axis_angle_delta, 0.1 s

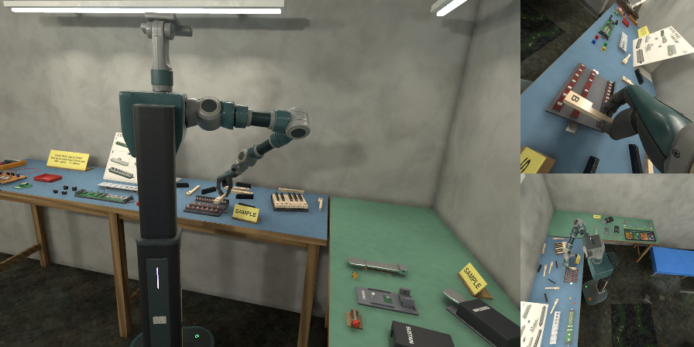R 296 -234 74, 1 1 -100, 46 89 1, 7, tips 15 35 124, 24 57 125, 6 58 125, -10 43 56, -22 42 51. Base. Camera -1089 -217 590, 95 -13 -28, -12 -99 5

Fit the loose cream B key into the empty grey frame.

position: -2.1 0.4 -0.3; rotation: 0.02 0.03 1.00 3.2; gripper: 0.0; thumb: 0.1 1.2 -0.4; index: -0.1 -0.7 -0.2; middle: -0.1 -0.6 -0.3; ring: 0.0 -0.1 0.0; little: 0.1 0.0 0.0
base: 0.0 0.0 0.0
